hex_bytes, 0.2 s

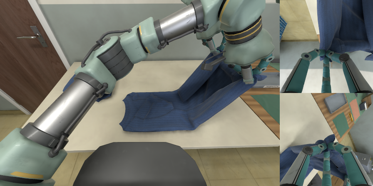R 328 194 454, 66 75 0, 38 -33 -87, 5, tips 0 -7 146, 9 7 146, -10 7 146. L 332 194 269, 65 76 1, -38 32 87, 3, tips 0 5 147, 10 -6 147, -10 -6 147. Base. Head 0 45. Camera 1285, 0 71 70, 100 0 0

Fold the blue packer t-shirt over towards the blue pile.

7A57C687B82C7B07FBCF58008008008008008008008008008718318647CE8477EDC93800800800800800800800800800800800800800800
